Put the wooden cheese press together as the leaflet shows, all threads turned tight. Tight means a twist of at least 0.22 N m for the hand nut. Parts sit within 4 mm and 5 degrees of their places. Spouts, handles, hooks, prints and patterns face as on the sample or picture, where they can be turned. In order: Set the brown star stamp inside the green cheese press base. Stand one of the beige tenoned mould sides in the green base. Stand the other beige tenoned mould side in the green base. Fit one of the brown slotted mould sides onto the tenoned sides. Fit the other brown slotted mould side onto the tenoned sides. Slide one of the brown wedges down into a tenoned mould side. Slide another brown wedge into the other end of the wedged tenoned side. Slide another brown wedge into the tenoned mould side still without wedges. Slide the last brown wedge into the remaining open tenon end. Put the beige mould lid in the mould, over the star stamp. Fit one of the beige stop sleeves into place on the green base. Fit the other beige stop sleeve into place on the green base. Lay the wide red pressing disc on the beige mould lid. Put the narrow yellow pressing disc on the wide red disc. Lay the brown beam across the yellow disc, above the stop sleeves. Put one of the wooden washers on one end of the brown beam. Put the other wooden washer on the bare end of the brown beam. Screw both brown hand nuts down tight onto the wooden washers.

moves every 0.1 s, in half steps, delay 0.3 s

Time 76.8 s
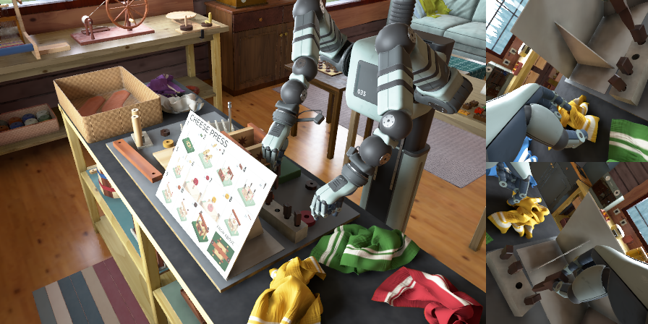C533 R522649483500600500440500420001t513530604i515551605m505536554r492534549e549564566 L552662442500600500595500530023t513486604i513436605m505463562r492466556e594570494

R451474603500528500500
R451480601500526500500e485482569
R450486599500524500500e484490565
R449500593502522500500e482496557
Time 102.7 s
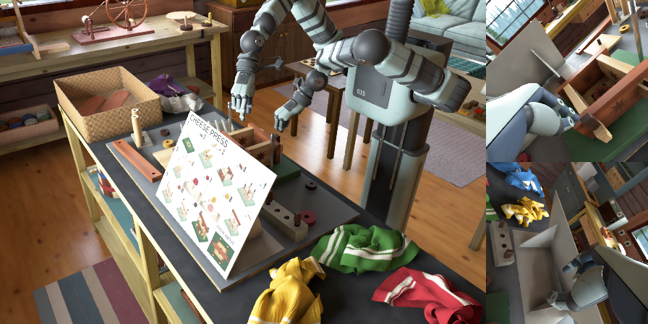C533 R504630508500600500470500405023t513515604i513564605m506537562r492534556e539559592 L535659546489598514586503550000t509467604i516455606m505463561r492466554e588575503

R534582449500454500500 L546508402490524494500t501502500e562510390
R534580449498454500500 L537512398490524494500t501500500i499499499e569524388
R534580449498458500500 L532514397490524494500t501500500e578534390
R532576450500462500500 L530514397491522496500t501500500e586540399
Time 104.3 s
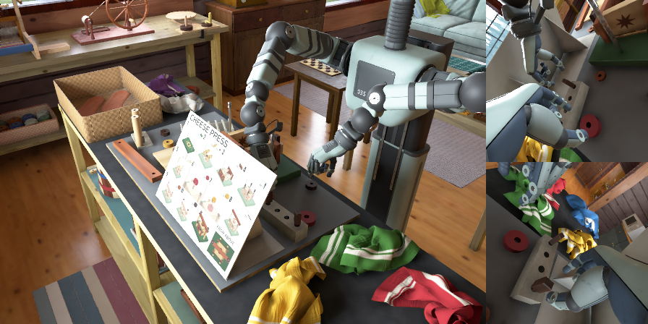C533 R519668483500600500534500406023t513515604i513564605m506537562r492534556e531587565 L556662487500600500599500513024t513486605i513436606m505463563r492466555e631585453

hold
R499498504 L499498504
hold
hold
R503506503500492500500t500502500i500498500
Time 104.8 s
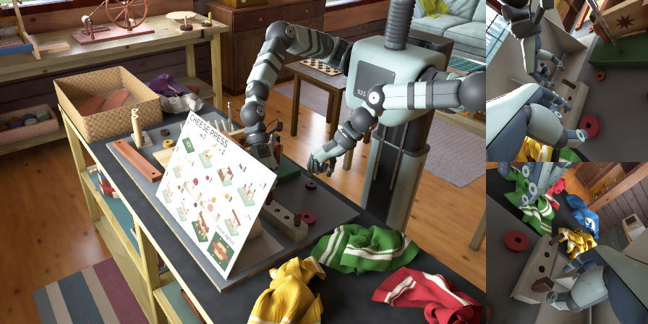C533 R519668483500600500534500406023t513515604i513564605m506537562r492534556e531586565 L556662488500600500599500513024t513486605i513436606m505463563r492466555e631585453

R505512503500486500500t500505500i500496500
R505522503500486500500i500496500
R502528502500492500500t500505500i500496500
R502532502t500504500i500496500
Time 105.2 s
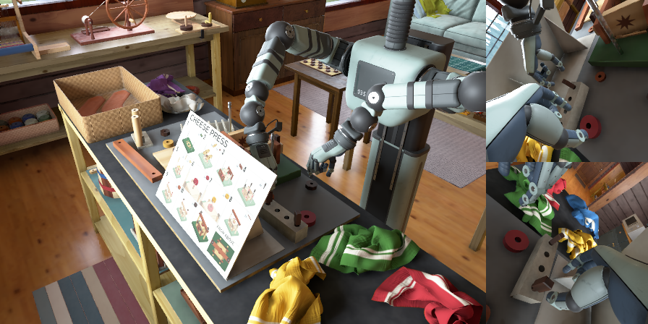C533 R519669483500600500537500407022t513515605i513563605m506537562r492534556e530588565 L556662488500600500599500513024t513486605i513436606m505463563r492466555e631585453

R502530502t500504500i500496500
R501518504t500504500i500496500
R501506504t500504500i500496500
Rt500504500i500496500
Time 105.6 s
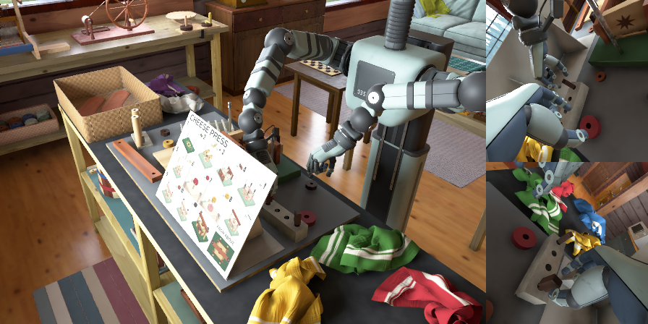C533 R520675483500600500542500409014t513521605i513558605m506537562r492534556e530593563 L556662488500600500599500513024t513486605i513436606m505463563r492466555e631585453

Rt500505500i500496500
Rt500505500i500496500
Rt500505500i501496500
Rt500502500i500498500 L500498498
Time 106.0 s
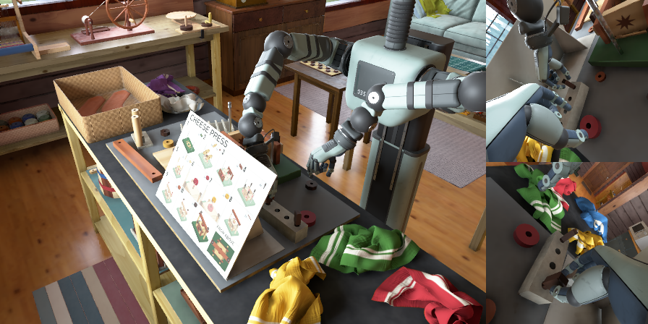C533 R520677483500600500542500409007t513525605i513554605m506537562r492534556e530593563 L556662488500600500599500513024t513486605i513436606m505463563r492466555e631585453

Rt500506498i501494498m500500499r500500499 L493502477
Rt501511496i502489496m500500497r500500497 L483504452500498500500
Rt502515494i503485494 L471504426500494500500
Rm500500497 L460504413500492500500
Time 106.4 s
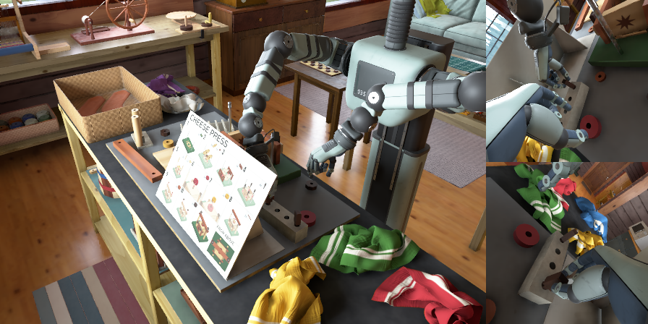C533 R520677483500600500541500409004t513528605i513552606m506537562r492534556e530593563 L556662487500600500599500513024t513486605i513436606m505463563r492466555e632585453

Rt502515494i502485494m500500497r500500498 L452510412498492500500
R501494504r500500498 L446518422498494500500e471524498
R501472504m500500497r500500498 L450520441498496500500e465528500
R501446504 L461520462
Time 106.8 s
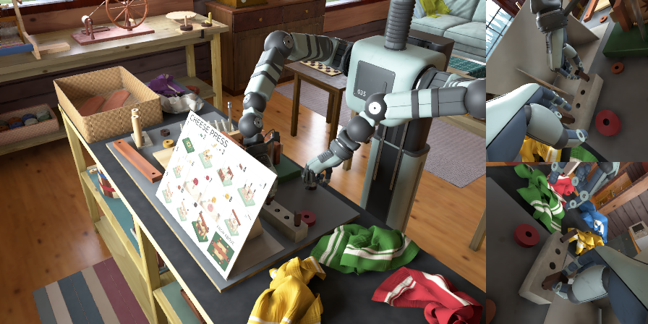C533 R520677483500600500541500409002t513530604i515550605m506537559r492534553e530593563 L549663471500600501598500517024t513486605i513436606m505463563r492466555e632589451

R503428503t502515495m500500497r500500498 L480512482
R503422505
R499426513500506500500
R489430525500514500500m500501498r500501498
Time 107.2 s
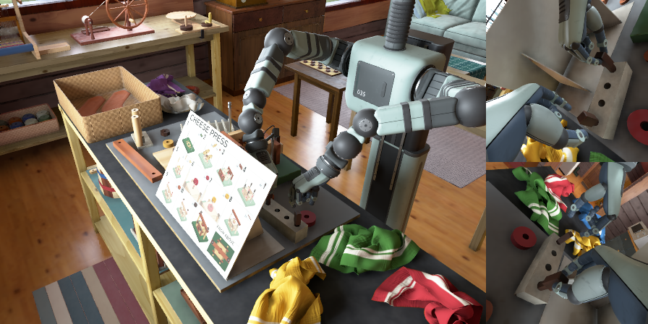C533 R519672483500600500541500409002t513530604i514550605m506537556r492534551e530590564 L539667461500600500598500520024t513486605i513436606m505463563r492466555e628592451

R474432551500528500500
R463436574500540500500
R455444592500550500500
R452454597500554500500r500501499e502450590
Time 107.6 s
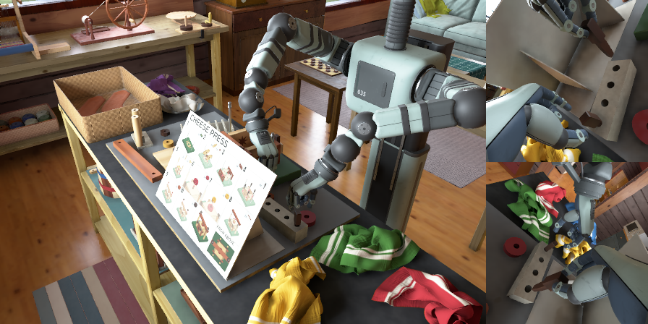C533 R518655486500600500535500406002t513529604i514550605m506538553r492534549e532576572 L539668460500600500598500520024t513486605i513436606m505463563r492466555e627593451

R452464597500558498500
R452472597500560498500
R451480595502560500500
R452484597502562502500
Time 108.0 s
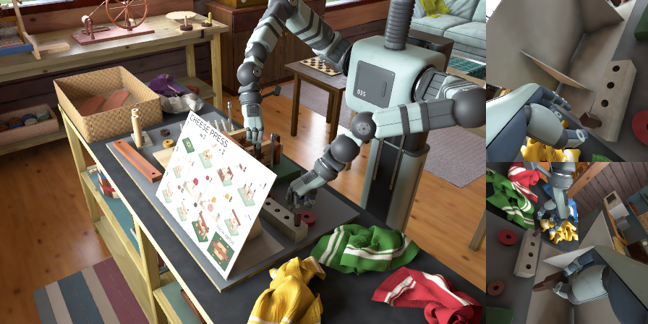C533 R509644504500600500499500400002t513529604i514550605m506538553r492535547e534564591 L539668460500600500598500520024t513486605i513436606m505463563r492466555e627593451

R452488599500562502500
R453492601500560500500
R451498603500558500500 L500498502
R449502603502554500500
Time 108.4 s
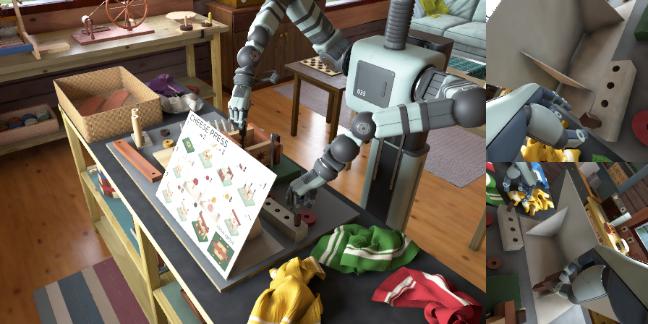C533 R500641522500600500461500408002t513529604i514550605m506538553r492536547e537559602 L539668460500600500598500520024t513486605i513436606m505463563r492466555e627593451

R452510599502546500500
R458516587500538500500
R473524561500524500500
R487530534500512502500
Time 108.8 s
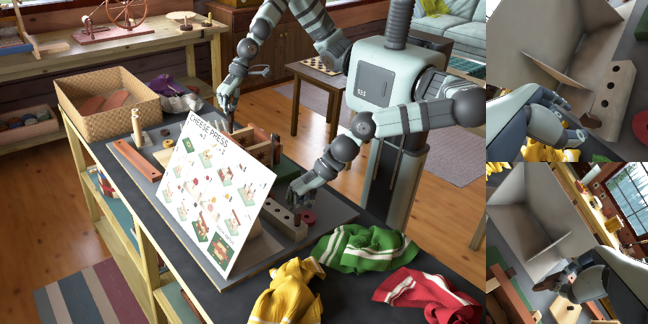C533 R488640546501600500424500435002t513529604i514550605m506538553r492536547e540557615 L538668460500600500598500520024t513486605i513436606m505463563r492466555e627593451

R497542513502506502500t503515495r499501500
R501548504
R502532500
hold
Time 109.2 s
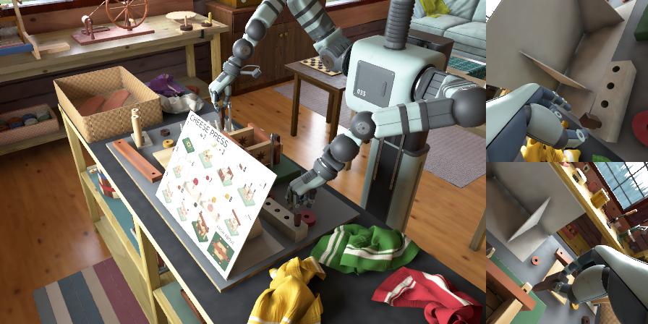C533 R483645556500600499415500447002t513529604i514550605m506538553r492536547e539558618 L538668460500600500598500520024t513486605i513436606m505463563r492466555e627593451

R502498502
hold
hold
hold
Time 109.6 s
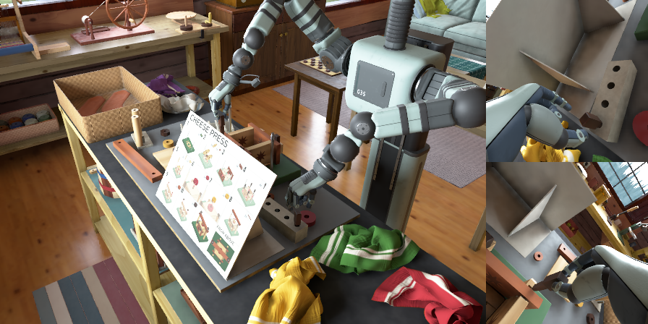C533 R482652557500600500414500448002t514529604i514550605m506538553r491536547e536561617 L538668460500600500598500520024t513486605i513436606m505463563r492466555e627593451

R502500498 L502500500
L502500500
hold
hold
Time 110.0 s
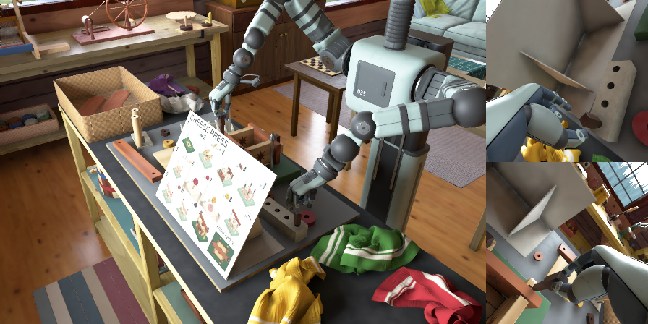C533 R483651557500600500414500448002t514529604i514550605m506538553r491536547e536561617 L538668460500600500598500520024t513486605i513436606m505463563r492466555e627593451

hold
R504510501499500504500
R508522500497500507500
R509528502
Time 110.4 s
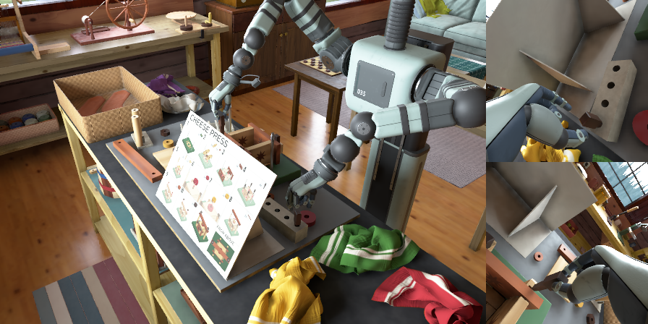C533 R483652556500600500415500448002t514529604i514550605m506538553r491536547e536561616 L538668460500600500598500520024t513486605i513436606m505463563r492466555e627593451

R504524501498500502500e483516496
R502522502500500502500e483516496
R502520502
R503516503
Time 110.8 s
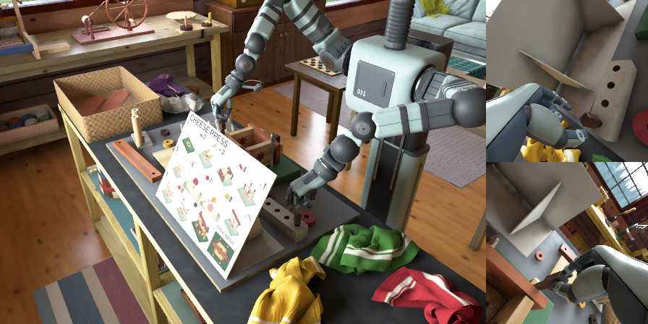C533 R483656556497600499415497448002t514529604i514550605m506538553r491536547e535562616 L538668460500600500598500520024t513486605i513436606m505463563r492466555e627593451

hold
hold
Rt502512496i501489496
Rt501504499i500496499
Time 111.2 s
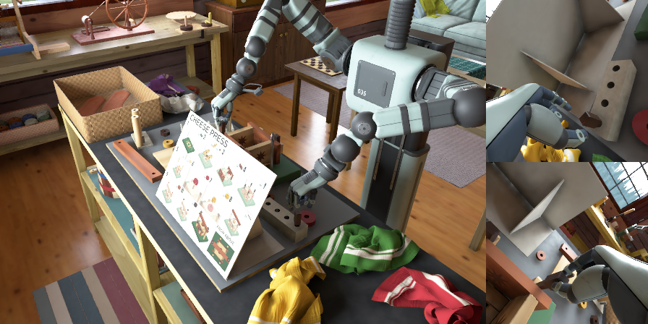C533 R483658556496600499415496448002t514529604i514550605m506538553r491536547e533564616 L539668460500600500598500520024t513486605i513436606m505463563r492466555e627593451

Rt500499500i500501500
hold
Rt500499500
R502496502i500501500
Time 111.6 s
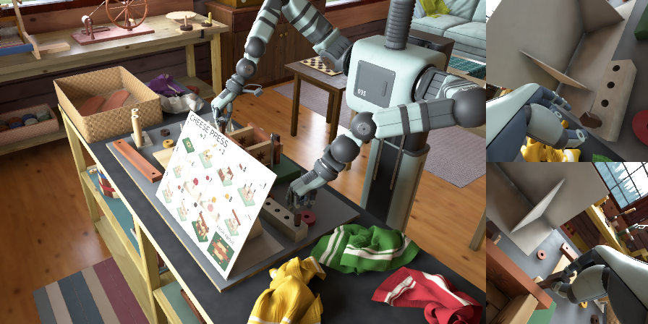C533 R483659556496600500415497448004t514528605i513551605m506538553r491536547e532564616 L538668460500600500598500520024t513486605i513436606m505463563r492466555e627593451

R502480502t500498500i500502500
R502464500i500503500
R502456500i500501500
R502460502i500499500
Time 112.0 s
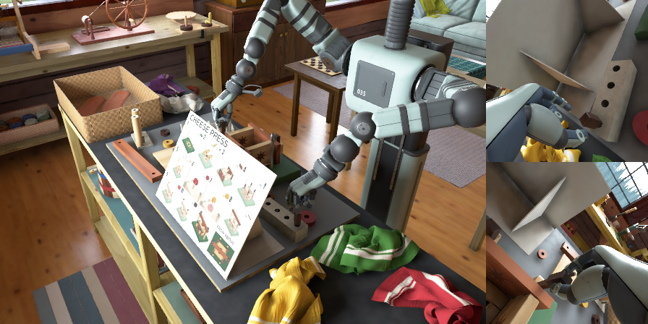C533 R483659557496600500415497448006t514527605i514552605m506538553r491536547e532564616 L538668460500600500598500520024t513486605i513436606m505463563r492466555e627593451

R502474502t500499500i500499500m500499502r500499502
Rt499499500i499500500m500500505r500499504
Ri499501500m500500505r500499504
Rt499499500i499502500r501499505
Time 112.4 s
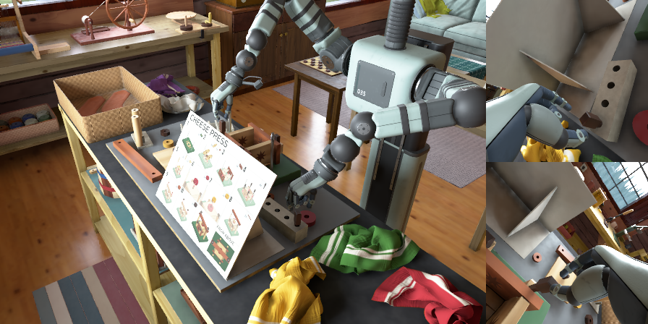C533 R483651556496600499415496448008t514525605i514553605m506538553r491536547e536561617 L538668460500600500598500520024t513486605i513436606m505463563r492466555e627593451

Rt499502500i499500500m499499506r501498505
Rt499506500i500496501
Ri500496500
Rt500506500i501495500m500500501r500500501
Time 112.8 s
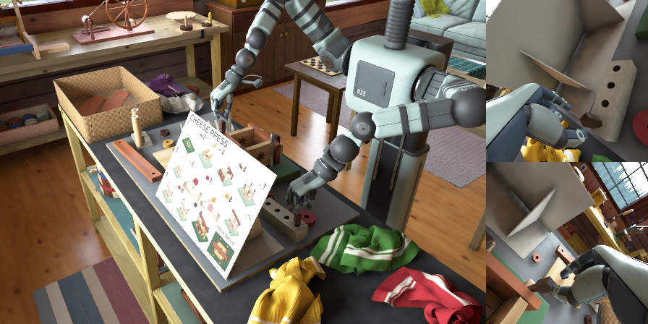C533 R483651556496600500415497448009t513524605i513554605m506537559r492534553e537560617 L538668460500600500598500520024t513486605i513436606m505463563r492466555e627593451

R502500500t500505500i501493500
R502510500t500505500
R502520500t500505500i501494500
R502526500t500503499i500495499
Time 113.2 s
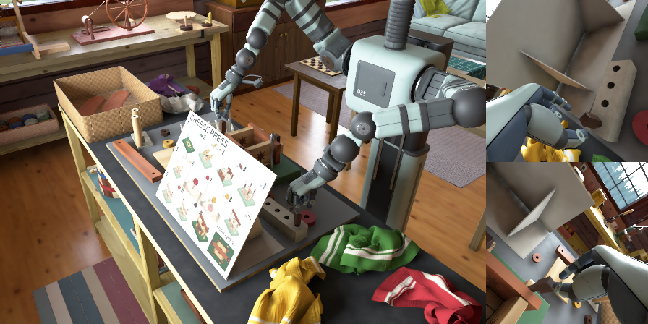C533 R483651556496600500415497448000t513531605i513550606m505537562r492533555e537560617 L538668460500600500598500520024t513486605i513436606m505463563r492466555e627593451

R502526498t500507497i501491497m500500499r500500499
R504530499t501508497i501490496m500500497r500500497
R503540503
R501546506m500500497
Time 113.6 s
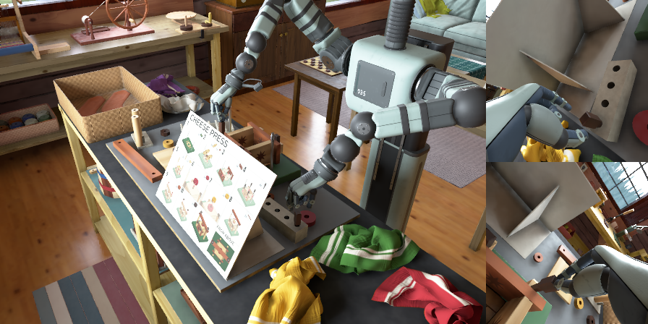C533 R483654556496600499415496448000t512535605i514545606m505537562r492534556e535562616 L539668460500600500598500520024t513486605i513436606m505463563r492466555e627593451

R501546506m500500497r500500498
R504536507
R504524507
Ri502490497m500500499r500501499
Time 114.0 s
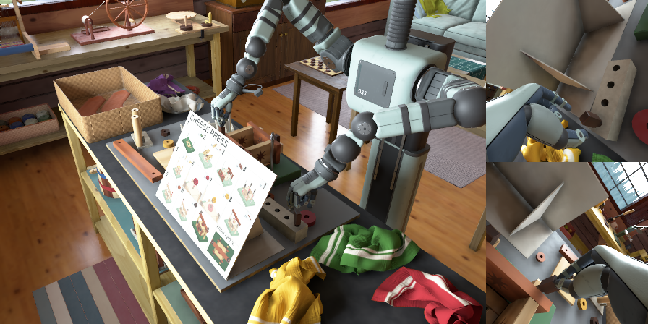C533 R483659555495600499415495448000t511536604i514545606m505537558r492534552e532564614 L539668460500600500598500520024t513486605i513436606m505463563r492466555e626593451

hold
R504514507
R504500507
R501490506
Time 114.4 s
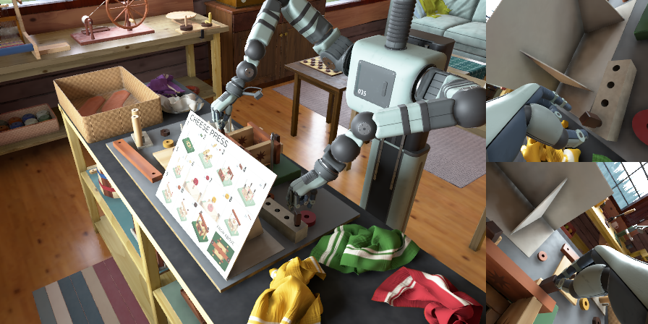C533 R483660555495600499415495448000t511537604i514546606m505537557r492534551e531565614 L539668460500600500598500520024t513486605i513436606m505463563r492466555e627593451

R501492504r500500499
R502500502
R504512501t501507497i501491496
R502520502t502507498i501491497
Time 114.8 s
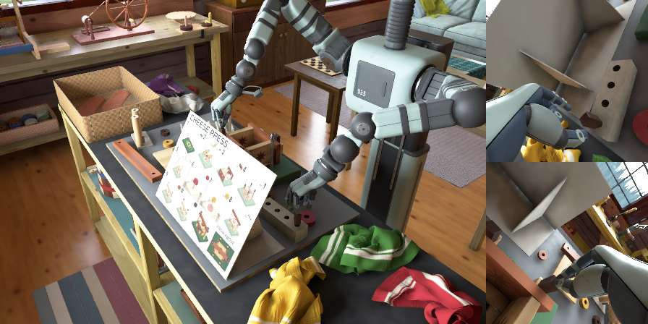C533 R483660556496600500415497448000t512536604i515544606m505537557r492535551e532564614 L538668460500600500598500520024t513486605i513436606m505463563r492466555e627593451

R503528503
R503536505t502506498
R503540505
R503540505
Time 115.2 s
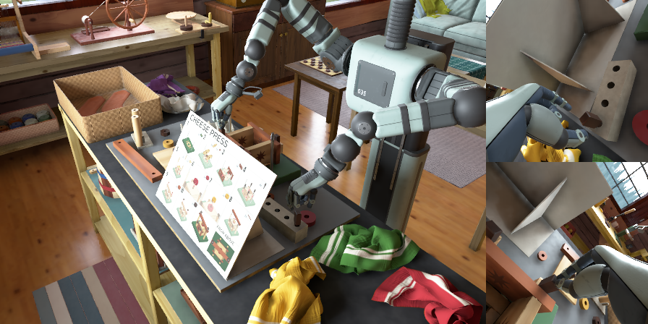C533 R483661555495600499415495448000t512537604i514545606m505537557r492535550e531565614 L539668460500600500598500520024t513486605i513436606m505463563r492466555e627593451

R503532505
R504520507
R504506507
R501492506
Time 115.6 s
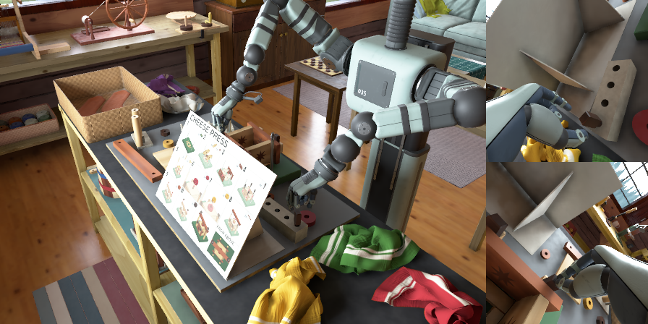C533 R483665555495600499415495448000t511537604i514545606m505537557r492535550e530567612 L539668460500600500598500520024t513486605i513436606m505463563r492466555e626593451

R501478504
R500470502
R504478501t502508498i501491497
R504490501t502509497i501490496m500500499r500501499
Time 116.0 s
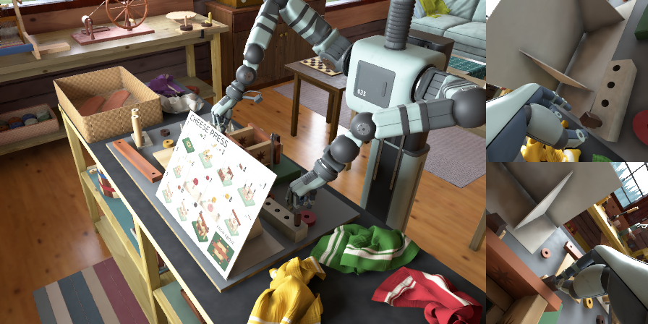C533 R483664556496600500415497448000t512536604i514543605m505537557r492535550e530566613 L538668460500600500598500520024t513486605i513436606m505463563r492466555e627593451

R502498502t502511496i501489495m500501498
Rt502512496i502489496m500500498r500501498
Ri502488495m500500498
Rt503512496m500500498
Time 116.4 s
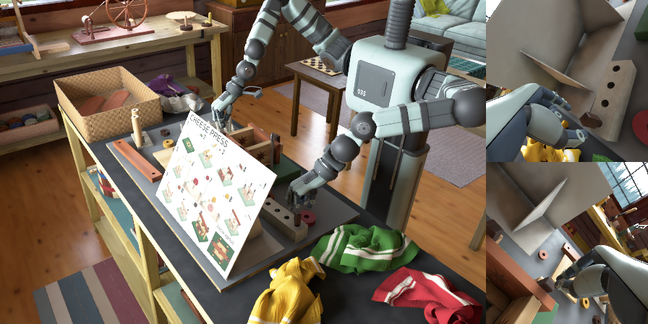C533 R484660556496600499415497448000t511535604i514542605m505537556r492535549e532564614 L539668460500600500598500520024t513486605i513436606m505463563r492466555e627593451

Rt502504499i501495498r499501499
R503498503t502504499i501496499m500500501r500500501
Rm500500502r500499502
Rt502504498m500500503
Rt502503499i501496499r500499502
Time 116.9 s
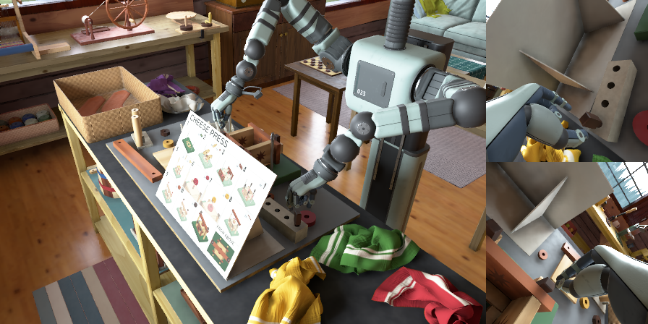C533 R483660556496600500415497448000t511536604i514543605m505537553r491536547e532564614 L538668460500600500598500520024t513486605i513436606m505463563r492466555e627593451

Rm500500502r500499502
Rt502504498i501496498 L502502502t500497500i500504500
Rt501504498r500500501 L499512506t500494500i500506500
L498524511i500506500
Ri500496499 L498534509t500494500i500507500
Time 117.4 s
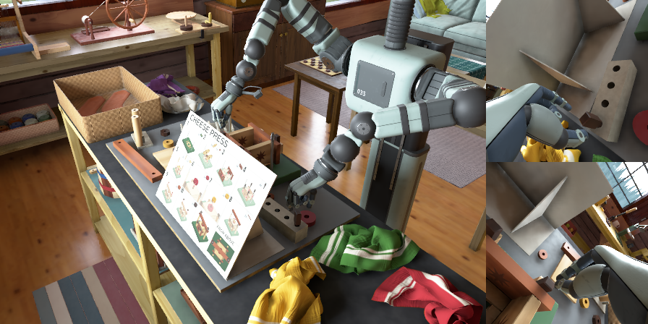C533 R483660556496600500415497448000t511535604i515543606m505537557r492534551e532564614 L538668460500600500598500520023t513486605i513436606m505463563r492466555e627593451

L500534502t500495500i500507500
Rt501503499 L502522500t500495500i500507500
Lt500495500i501507500
Lt500494500i501507500
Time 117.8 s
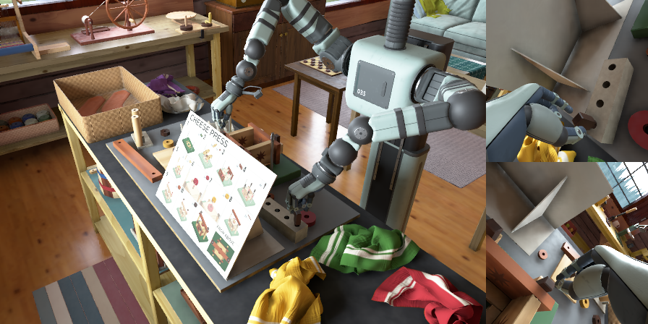C533 R483660556496600499415497448000t511536604i515544606m505537557r492535551e532564614 L538674461500600500598500520013t513479605i513443606m505463563r492466555e624596451

Lt500494500i501507500
Li500503499
R497498503t501503499i501497499 Lt500494498i501508497m500500499
R480494511t501498500i500502500m500500501r500500501 Lt501488496i502514494m500500497r500500498
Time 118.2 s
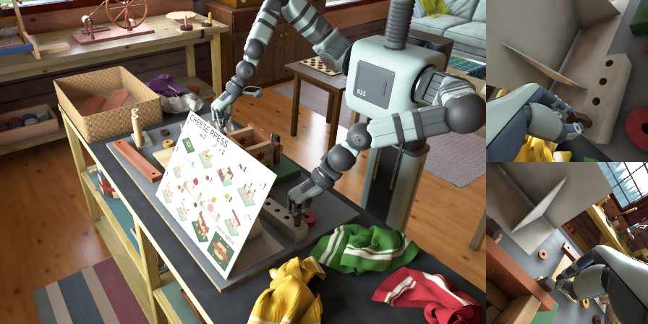C533 R483660556496600500415497448000t511535604i515543606m505537557r492535551e532564614 L538676461500600500598500520005t513474605i513450606m505463563r492466555e624596451

R466490520500498498500t501491500i500509501m500499504r500499503 Lt501482493i503517492
R458486524500496498500t500487500i499514500m500500505r500499504 Lt502482493m500500497r500500497
R462488521500496498500t500489500i498512500m500500504 L503494503m500500497
R478492513i498506499 L502474502r500500498
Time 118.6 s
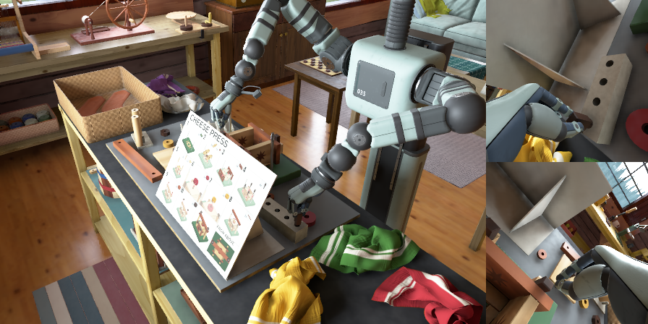C533 R480660557496600500415497448000t512534604i515544606m505537558r492534552e532565616 L538676461500600500598500520003t513474605i513452606m505463561r492466554e624596451

Ri499502500 L502450502t501485495m500500497r500500498
Ri499500500 L502436502
Rt501500500 L502436502m500500497r500500498
Rt501501501 L501440506
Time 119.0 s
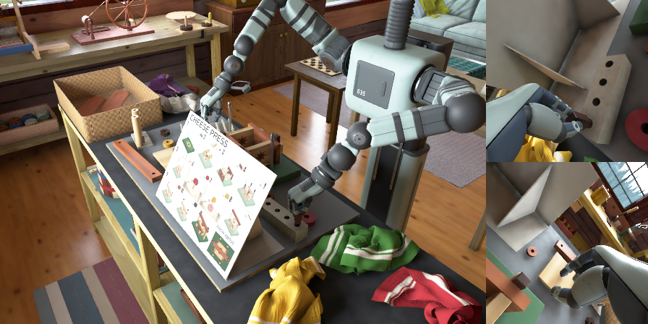C533 R474658560498600499416498446011t512523604i513556606m505537562r492534555e531566618 L538674461500600500598500520002t513472604i513452606m505463558r492466552e625595451

L501448514500502500500t502484494m500500498r500499498e505482505
L503464530
L505478548500502500500m500499498r500499498
L503484569500504500500
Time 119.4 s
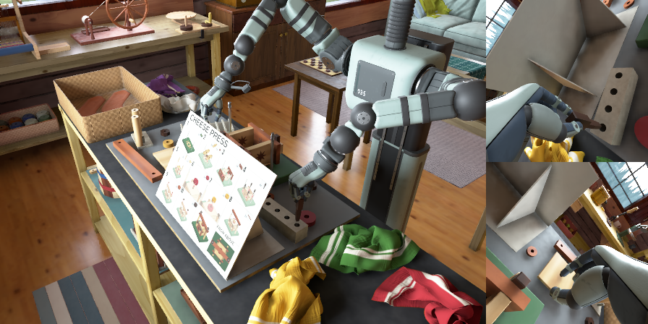C533 R474658561498600499416498446012t512522604i513556606m505537562r492534555e531566618 L538660462500600500598500520003t513473604i513452606m505463555r492466550e627588453

L501486578500504500500
L501490569500504500500
L501496551
L502498526
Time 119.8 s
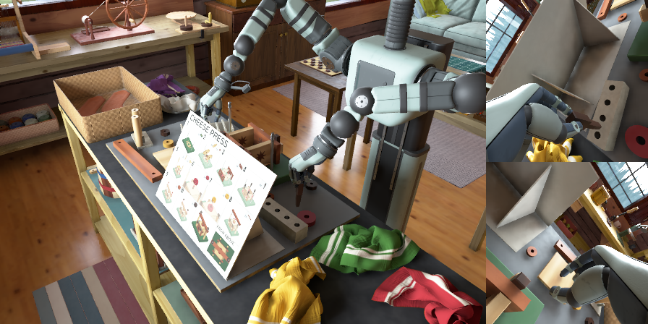C533 R474658560498600500416498446011t513523605i513556606m505537562r492534555e531566618 L538656470500600500598500518003t513473604i513452606m505462553r492465548e626585454

L502500510
hold
hold
hold
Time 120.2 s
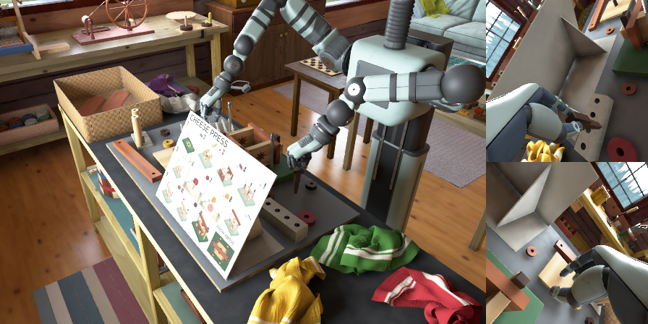C533 R474658561498600499416498446011t513523605i513556606m505537562r492534555e531566618 L538655482500600500599500516003t513473604i513452606m505462553r492465547e622582457

hold
B499497502
B497490508
B495481517
B492471526
